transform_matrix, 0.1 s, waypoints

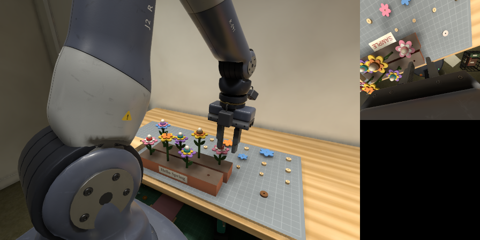R 413 -85 153, -1 1 -100, -12 -99 -1, 33. Base. Camera -31 -192 421, 79 47 -39, 50 -86 -1
matrix: 0.993 -0.118 -0.007 0.413 -0.118 -0.993 0.012 -0.085 -0.008 -0.011 -1.000 0.153; gripper: 0.033
base: 0.000 0.000 0.000

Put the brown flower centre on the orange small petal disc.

matrix: 0.994 -0.111 -0.006 0.428 -0.111 -0.994 0.002 -0.169 -0.006 -0.002 -1.000 0.103
